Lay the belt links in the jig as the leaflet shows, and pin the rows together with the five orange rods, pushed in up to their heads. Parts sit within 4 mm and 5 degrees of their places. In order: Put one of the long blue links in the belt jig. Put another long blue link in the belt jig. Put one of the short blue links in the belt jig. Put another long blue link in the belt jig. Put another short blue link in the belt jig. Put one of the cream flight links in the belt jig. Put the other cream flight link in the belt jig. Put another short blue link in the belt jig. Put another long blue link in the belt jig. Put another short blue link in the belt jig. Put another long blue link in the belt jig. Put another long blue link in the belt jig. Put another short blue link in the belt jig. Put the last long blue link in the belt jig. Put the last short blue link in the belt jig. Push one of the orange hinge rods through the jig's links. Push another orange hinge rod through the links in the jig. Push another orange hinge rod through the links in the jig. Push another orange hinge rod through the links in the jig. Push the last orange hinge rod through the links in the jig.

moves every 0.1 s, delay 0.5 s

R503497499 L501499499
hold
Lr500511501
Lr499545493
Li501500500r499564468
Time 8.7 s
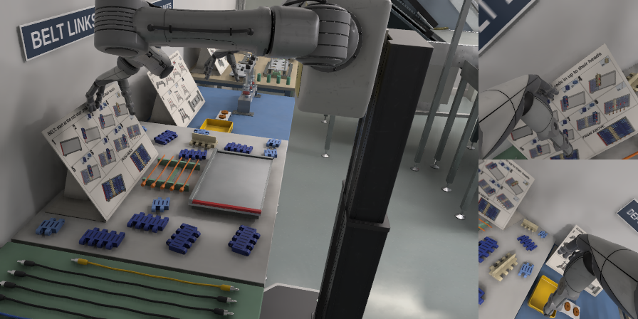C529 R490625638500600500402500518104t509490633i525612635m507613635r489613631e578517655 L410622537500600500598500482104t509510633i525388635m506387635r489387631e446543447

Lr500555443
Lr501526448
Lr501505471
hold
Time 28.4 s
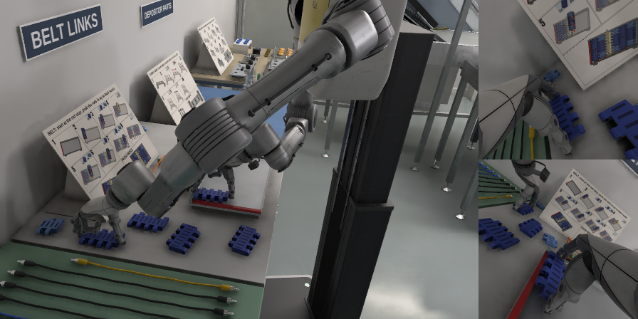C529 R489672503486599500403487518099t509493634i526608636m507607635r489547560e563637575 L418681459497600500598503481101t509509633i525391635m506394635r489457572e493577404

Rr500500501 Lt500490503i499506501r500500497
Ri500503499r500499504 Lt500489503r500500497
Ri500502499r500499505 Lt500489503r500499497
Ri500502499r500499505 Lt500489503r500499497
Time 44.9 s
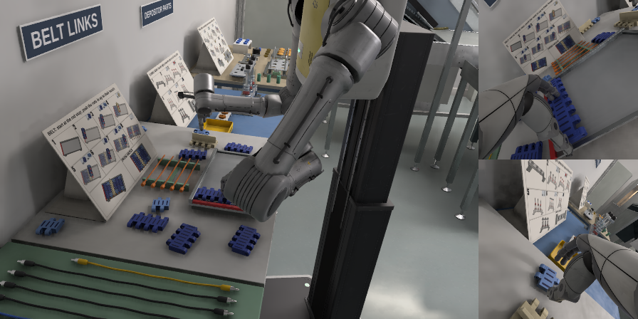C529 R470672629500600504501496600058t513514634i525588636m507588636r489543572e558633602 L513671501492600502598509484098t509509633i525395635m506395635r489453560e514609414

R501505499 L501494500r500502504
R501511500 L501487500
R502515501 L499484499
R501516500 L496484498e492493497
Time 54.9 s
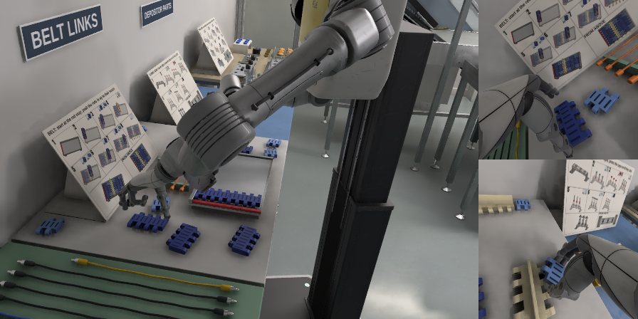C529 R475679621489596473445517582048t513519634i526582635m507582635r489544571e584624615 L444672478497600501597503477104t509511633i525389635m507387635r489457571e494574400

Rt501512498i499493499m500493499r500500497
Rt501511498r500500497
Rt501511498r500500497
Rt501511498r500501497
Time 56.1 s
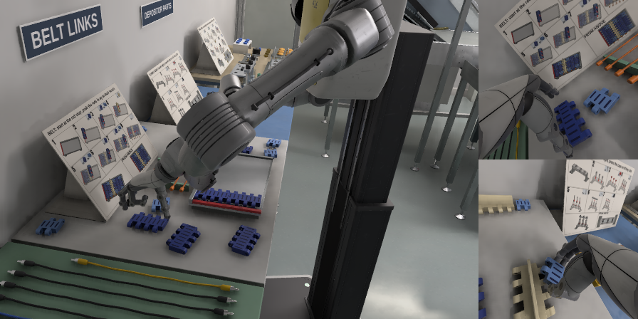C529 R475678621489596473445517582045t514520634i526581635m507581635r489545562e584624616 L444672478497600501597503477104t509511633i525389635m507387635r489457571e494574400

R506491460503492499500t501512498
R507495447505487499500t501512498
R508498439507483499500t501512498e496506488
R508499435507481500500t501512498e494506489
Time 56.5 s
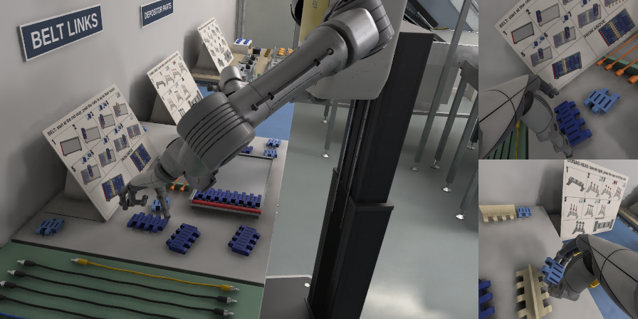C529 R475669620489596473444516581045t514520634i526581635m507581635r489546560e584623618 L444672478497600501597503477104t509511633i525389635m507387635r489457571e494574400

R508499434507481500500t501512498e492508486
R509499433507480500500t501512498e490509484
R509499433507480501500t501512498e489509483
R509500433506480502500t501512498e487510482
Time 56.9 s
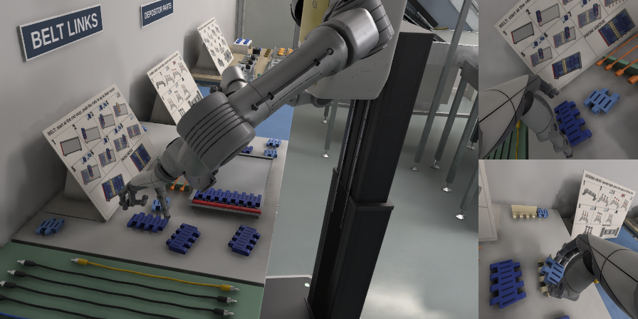C529 R477666602494597478434513574045t514520634i526581635m507581635r489546560e584625614 L444672478497600501597503477104t509511633i525389635m507387635r489457571e494574400

R510500433506480502500t501512498e486510480
R510499434506480502500t501512498e484510478
R510500436505483502500t501512498e484509475
R509501440504487502500e483509474
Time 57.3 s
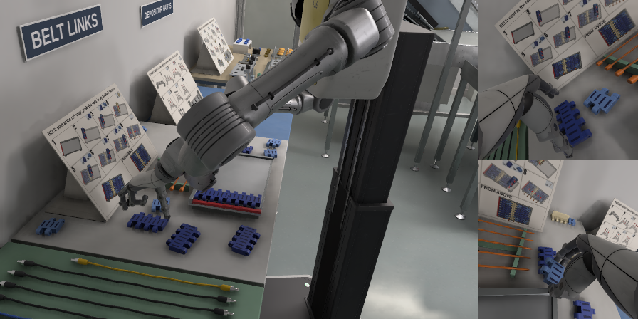C529 R481666575499599489416505554045t514520634i526581635m507581635r489546560e581628608 L444672478497600501597503477104t509511633i525389635m507387635r489457571e494573401

R507502449502492501500e477507481
R505504460500496500500e471506491
R503505474e475503497
R502506486e483502499
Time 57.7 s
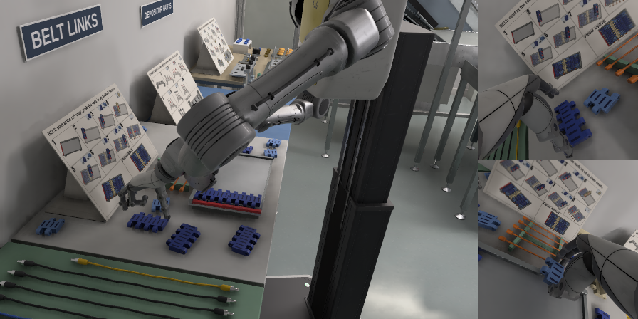C529 R484666544497600500403497526045t514520634i526581635m507581635r489546560e574633596 L444672477497600501597503477104t509511633i525389635m507387635r489457571e494574400

R501504495e491501501
R501501499
hold
hold
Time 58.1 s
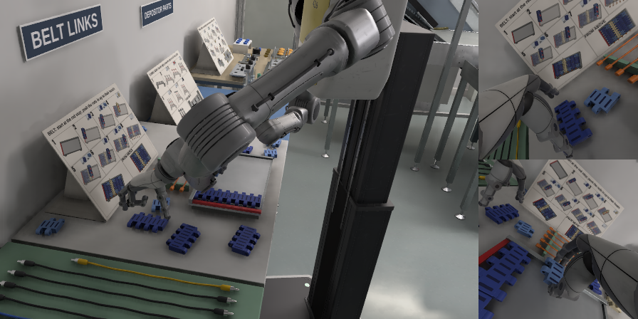C529 R486667527495600502402495518045t514520634i526581635m507581635r489546560e567635591 L445672477497600501597503477104t509511633i525389635m507387635r489457571e494573401

hold
hold
hold
R501500502
hold
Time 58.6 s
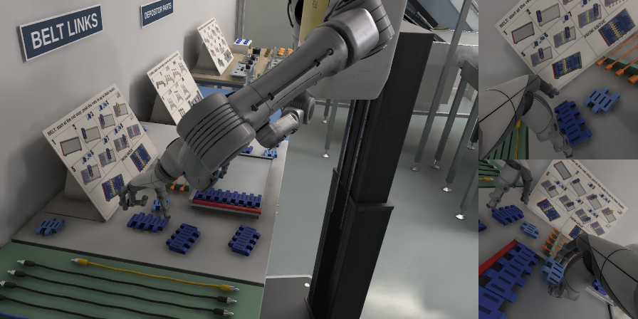C529 R486669524496600501402496518045t514520634i526581635m507581635r489546560e562636591 L445672477497600501597503477104t509511633i525389635m507387635r489457571e494574400

R501500502
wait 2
R500501499501500500500 L501506501
R499502497502500500500 L502512501
R498503496 L502516501499500500500
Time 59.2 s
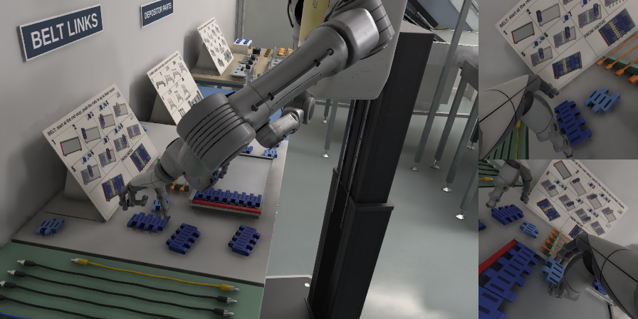C529 R486669525496600501402496518045t514520634i526581635m507581635r489546560e562635591 L444672477497600501597503477104t509511633i525389635m507387635r489457571e494574400

R498502496 L501516501
R499501495 L501514501
R499500494 L501510500
R499500492 L501505501
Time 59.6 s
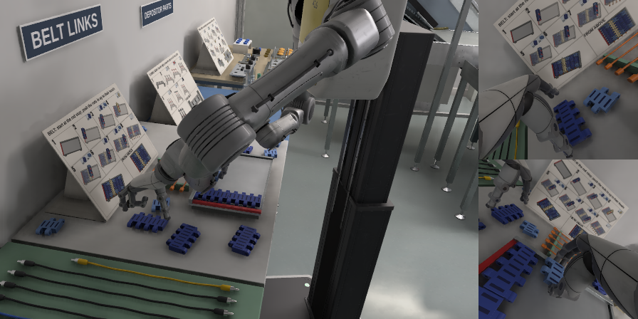C529 R486669525496600502402496518045t514520634i526581635m507581635r489546560e562636591 L444674478497600501597503477104t509511633i525389635m507387635r489457571e494574401

R499500492
R499500493
R500499495500500501500
R502500497501500506500
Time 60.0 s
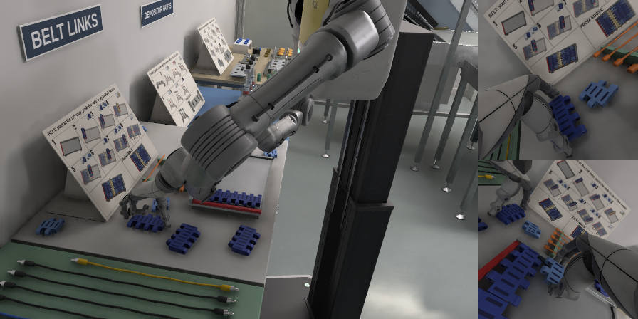C529 R485670522496600503402496518045t514520634i526581635m507581635r489546560e561636588 L445680477498600500597502477104t509511633i525389635m507387635r489457571e495580403

R503502499502500511500
R504503500502500512500
R503502501501500510500
R502501501501499506500
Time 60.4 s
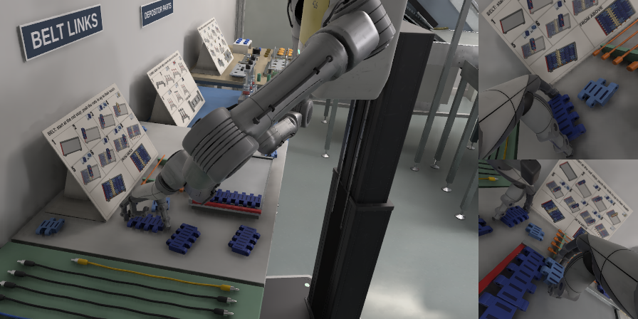C529 R484671519496600503402496518045t514520634i526581635m507581635r489546560e560636585 L445681478497600501597503477104t509511633i525389635m507387635r489457571e496581403

hold
R500500500500500501500
hold
hold
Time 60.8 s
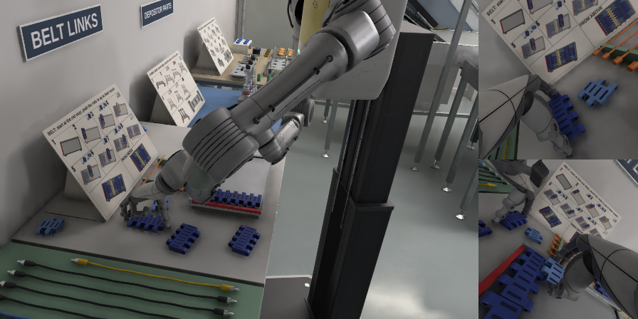C529 R485671518482598506403482518045t514520634i526581635m507581635r489546560e561636586 L445681478497600501597503477104t509511633i525389635m507387635r489457571e496581403

hold
hold
L501499501
hold
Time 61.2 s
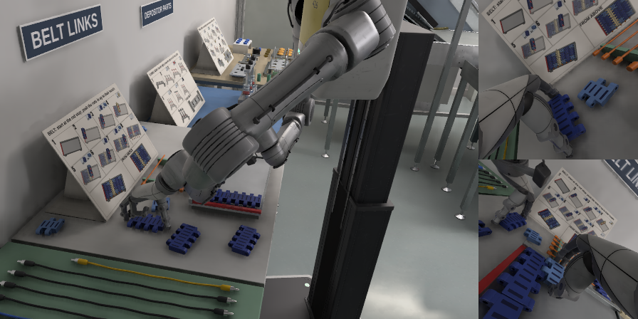C529 R485672518478597507404478518045t513519634i526580635m507580635r489546560e562636588 L445681478497600501597503477104t509511633i525389635m507387635r489457571e496581403

hold
Rt501506500i500498500m500497499 Lt501494501i500502500m500503500
Rt500499500i500499500m500499500 Lt501492501i500504500m500505500
R500499501i500501500m500501500 Li500503500
Lt500499500i501496499m500505500
Rt500501500i500502500m500502500 Lt500500501m500505500
Rt500500499i500502500m500502500 Lm500505500
Rt499496500i500505500m500506500 Lt500494501i500499500m500501500
Rt499494500i500506500m500507500r500498505 Lt501487502i500503501m500501500r500500499
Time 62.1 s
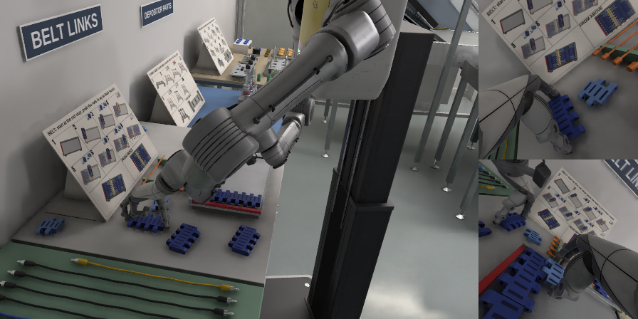C529 R485672518478597507404478518047t513517634i526580635m507580635r489546560e562636588 L445681478497600501597503477099t509507633i525393636m507391635r489457571e496581403

Rt499495500i500506500r500497507 Lt501483502i499505501m500504500r500500497
Rt500499500r500497507 Lt500488501m500508500
Rr500499506 L501499501t500490501m500510501r500500497
Rr500500504 Lt499490501i500504501r500500497
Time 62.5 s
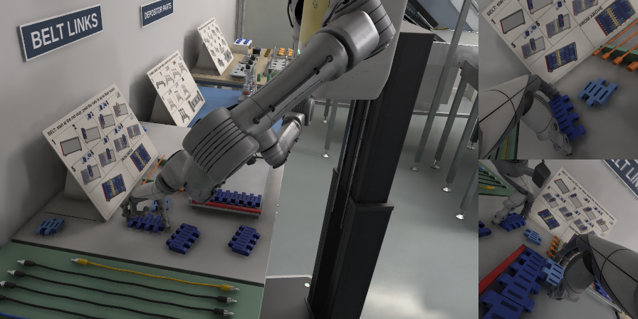C529 R485672518478597507404478518050t513516634i526583635m507583635r489546560e562636588 L445681478497600501597503477101t509509633i526389635m507394635r489457571e496581403

Rr500500503 Lt499490501r500500497
Rr500500502 Lt499489501r500499497
Lt499489501r500499497
Lt499489501i500502501r500499497
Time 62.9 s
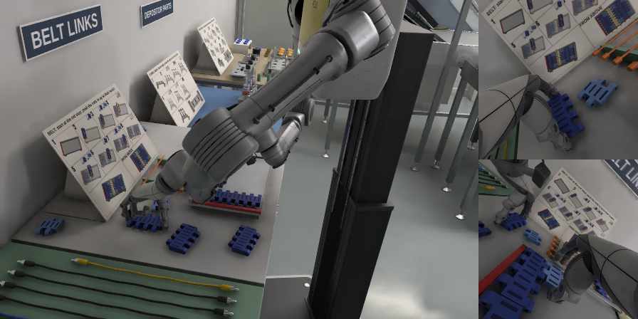C529 R485672518478597507404478517061t512512634i526589635m507589635r489543567e562636588 L445681478497600501597503477096t510503634i525391636m507392635r489457568e496581403

Lt499489501r500499497
Lt499489501i500503501
Lt499489501r500499498
Lt499489501r500498499
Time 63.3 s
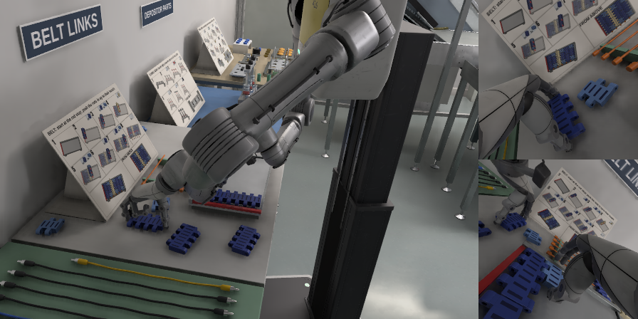C529 R485672518478597507404478517061t512512634i526589635m507589635r489543571e562636588 L445681478497600501597503477096t510504634i526391636m507393635r489456564e496581403

Lt499489502
Lt499489502m499508500
L501495501t499489502e496494500
Re496500501 L501487501t499489501e495489498
R502496502 L501480501t498489501m500508500e495484495
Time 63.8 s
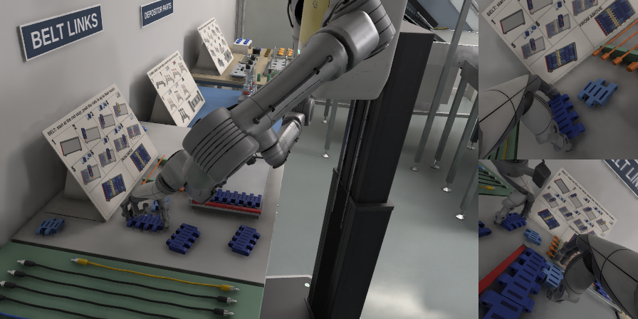C529 R485672518478597507404478517061t512512634i526589635m507589635r489543571e562636588 L445681478497600501597503477096t510504634i526391636m507393636r489454560e496581403

R503489503 L501475501t498489501e495482494
R507488509 L506475504t498489501e495484495
R514491519 L514479511t498489501e496490499
R523496531500499499500 L526484520t498489501e497499503
R531499542499498498500 L536487529t498489501e497508509
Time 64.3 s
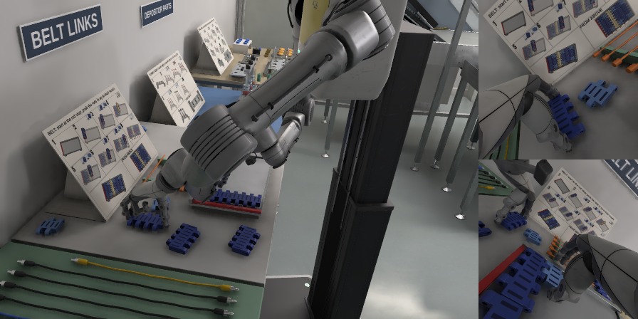C529 R485672518478597507404478517061t512512634i526589635m507589635r489543571e562636588 L445679478497600501597503477096t510504634i526391636m507393635r489453560e495579403

R536500550499497497500 L545490535500499500500t498489501e497516514
R539500555499497496500 L549491538500498500500t498489501e497521520
R540500556499496496500 L552492539t498489501e497526525
R541501556499495495500 L552491540499499500500t498489501e497529530
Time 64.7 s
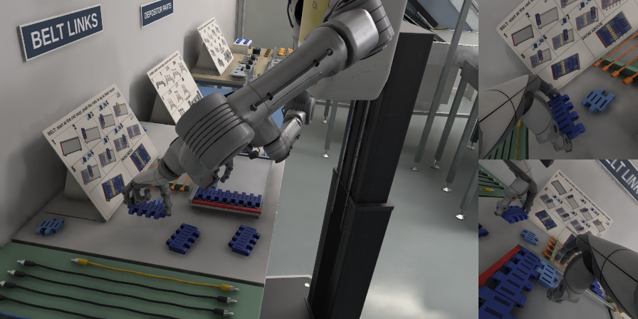C529 R487668522478597507404478517061t512512634i526589635m507589635r489543571e564635592 L447670479497600501597503477096t510504634i526391636m507393635r489453560e493573401

R541501556499495495500 L552492539499499499500t498489501e499532535
R541500556499496495500 L552492539500498499500t497489501e502534539
R541500556499496495500 L551493537t497489501e505535541
R541500555499495495500 L547494535500499500500t497489501e507533542
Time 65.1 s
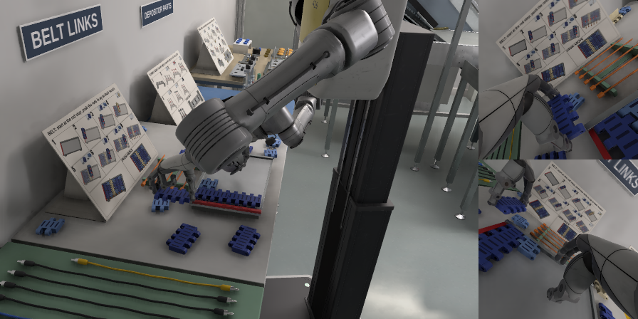C529 R502667541482598504403482514061t512512634i526589635m507589635r489543571e576627613 L465665492497600501598503478096t510504634i526391636m507393635r489453560e492579406

R538501552500496496500 L539497529t497489501e509529538
R534503546500497497500 L530502522t497489501e509522530
R527506535 L519509512t497489501
R519509523 L509516504t497489501
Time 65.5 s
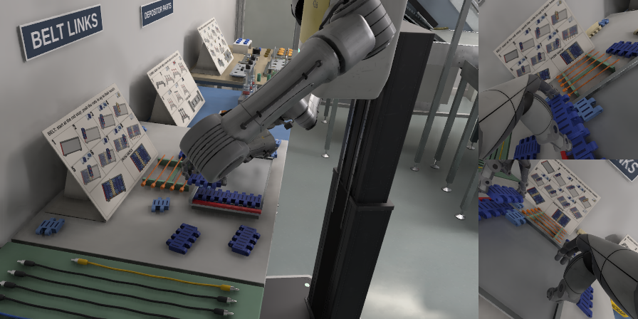C529 R520668565489599501401489507061t512512634i526589635m507589635r489543571e587605641 L486661509497600501598503480096t510504634i526391636m507393635r489453560e493592419

R511509513 L503519498t497489501
L501516495500500500500t497489501
L501510496t497489501
L501504498t497489501
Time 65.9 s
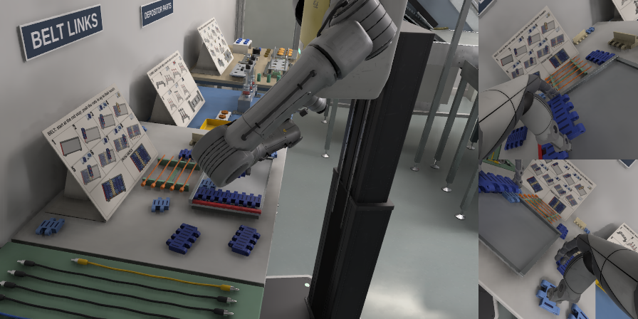C529 R537669589495600499400495501061t512512634i526589635m507589635r489543571e589574660 L504661522497600501598503481096t510504634i526391636m507393635r489453560e497606436

Lt497489501
Lt496489501
Lt496489501
Lt496489501
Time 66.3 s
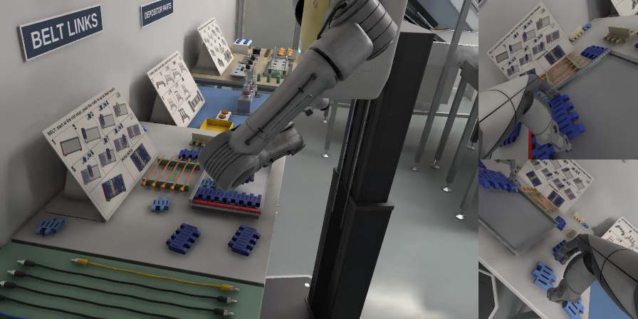C529 R541672594495600499400495501061t512512634i526589635m507589635r489543571e590572661 L505667522497600500598503481096t510504634i526391636m507393635r489453560e499608435

Lt496489501
Lt496489501
Lt496489501
Lt496489501
Lt496489501i500502500
R501499498 L501499498t496489501
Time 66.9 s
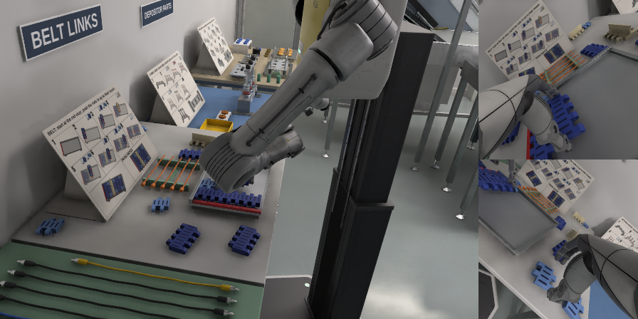C529 R541672594495600499400495501061t512512634i526589635m507589635r489543571e590572661 L505669521497600500598503481096t510504634i526391636m507393635r489453560e500608435

R501499497 Lt496489501e497498501
Lt496489501i500502501
Lt496489501
Lt495489501
R501500499 L501500499t495489501
R501505496 L501502498500500501500t495489501m501508501
R500511493500499500500 L501503496500499502500t495489501
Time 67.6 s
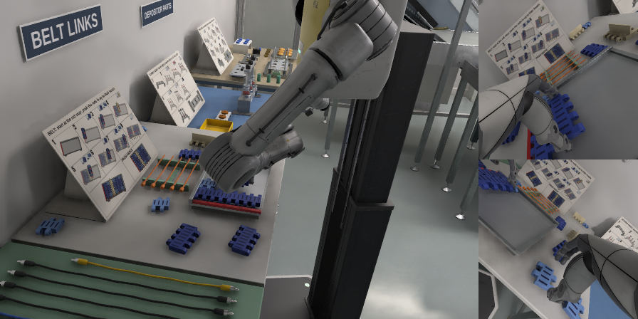C529 R541672593495600500400495501061t512512634i526589635m507589635r489543571e590573661 L505669521497600500598503481096t510504634i526391636m507393635r489453560e499607435

R500516494 L500503495t495489501
R500517496e498514494 L499503495t495489501m500508500
R500514497501500500500e497511496 L499502493t495489501
R500510498 L499501492t495489501
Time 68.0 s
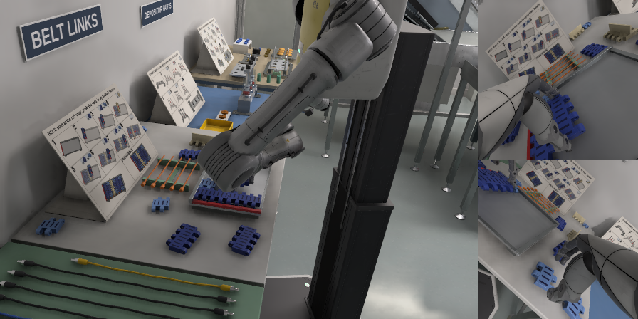C529 R541672593495600499400495501061t512512634i526589635m507589635r489543571e590573661 L505669521497600500598503481096t510504634i526391636m507393635r489453560e499607435

R501506499 L499500491t495489501
L500500490t495489501
L500499491t495489501
L500500493t495489501
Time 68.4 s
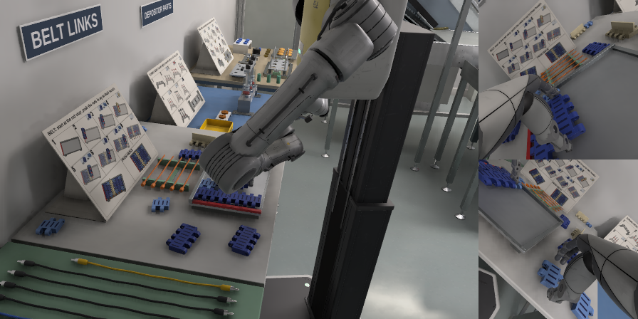C529 R541679591495600500400495500061t512512634i526589635m507589635r489543571e590579658 L504670520496600500598504482096t510504634i526391636m508393636r489453560e500607433

L501501496500500503500t495489501i500501500
L502502498501500506500t495489501e502503503
L503503499501500507500t495489501
L503503499501500507500t495488501
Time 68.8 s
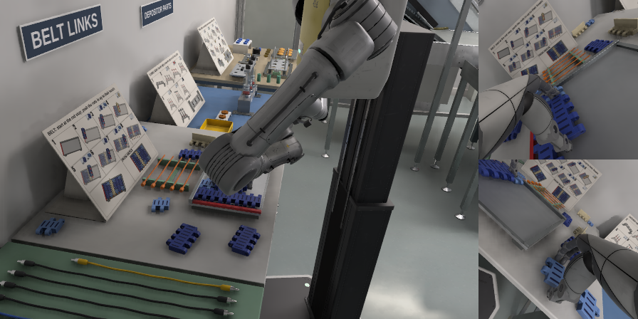C529 R541681591495600500400495500061t512512634i526589635m507589635r489543571e590581657 L504671516496600500598504482096t510504634i526392636m508393636r489453560e500606431

Lt495488501m499507500
Lt496488501
Lt496488501
Lt496488501
